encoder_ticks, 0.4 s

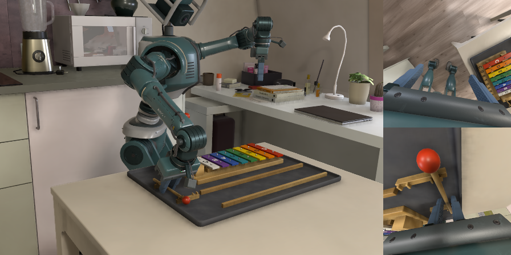R joints 38 95 -74 59 117 -95 5, 158 -648 869, -38 40 -84, -73 -68 0, 19. L joints 105 14 -80 90 -75 103 -100, 417 2 1113, 0 0 -100, 0 -100 0, 110. Torso joints 391. Base. Camera 369 -1697 1334, -13 96 -26, 99 14 2
2476,3133,1202,2723,3384,966,2102,19,3241,2207,1138,3077,1193,3222,905,110,391,0,0,2048

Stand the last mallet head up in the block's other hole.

2476,3133,1203,2723,3384,966,2102,0,3241,2207,1138,3077,1193,3222,905,110,391,0,0,2048
